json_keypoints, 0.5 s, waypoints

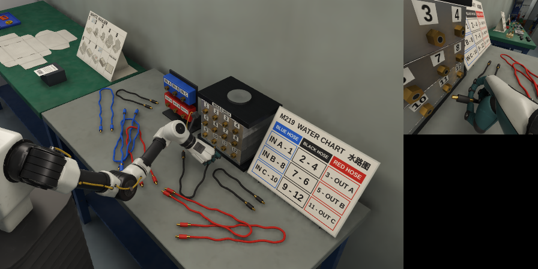R 590 -485 898, 47 -14 -87, -31 -95 -2, 0, tips 17 36 106, 23 56 108, 7 45 62, -10 43 56, -22 42 51. Base. Camera -550 -858 2010, 72 27 -64, 35 -94 1
{"arm": {"points": [533.1, -468.8, 1002.6, 593.0, -475.7, 898.3, 586.9, -494.7, 898.0], "thumb": [17.1, 36.1, 105.8], "index": [23.1, 55.5, 108.4], "middle": [6.6, 45.2, 62.3], "ring": [-10.0, 43.2, 55.9], "little": [-21.9, 41.8, 51.0]}, "base": [0.0, 0.0, 0.000]}

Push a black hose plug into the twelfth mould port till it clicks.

{"arm": {"points": [514.4, -507.1, 992.9, 573.5, -527.0, 889.9, 564.1, -544.7, 889.9], "thumb": [18.8, 46.0, 101.1], "index": [20.9, 46.3, 102.4], "middle": [6.6, 45.3, 62.2], "ring": [-10.3, 42.6, 56.1], "little": [-21.5, 41.8, 51.2]}}
